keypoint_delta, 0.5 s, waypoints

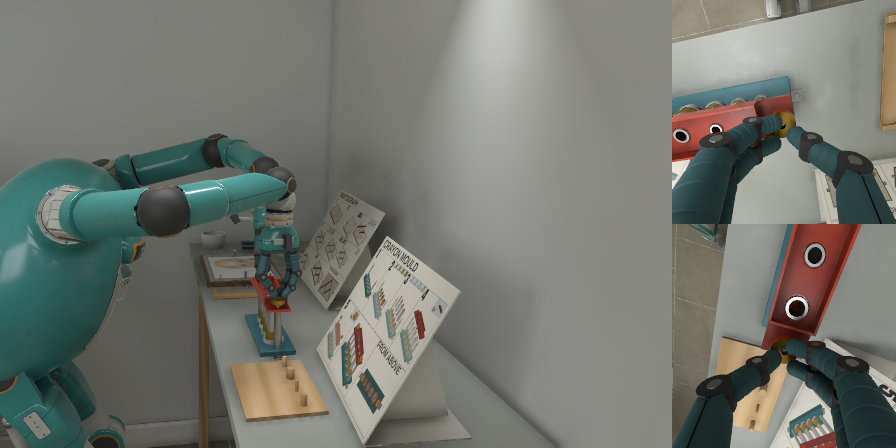R -110 427 1402, 1 100 0, 82 -1 58, 4, tips 0 -11 146, 12 10 147, -12 10 147. L -165 428 1622, 0 100 -1, -3 1 100, 4, tips 0 11 145, 12 -10 147, -12 -10 147. Camera 1392, 1 19 98, 100 -4 0

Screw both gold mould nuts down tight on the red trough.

R500514500492501508509501492t500500500i500500500m500500500 L501516499507500495491500507t500499500i500500500m500500500
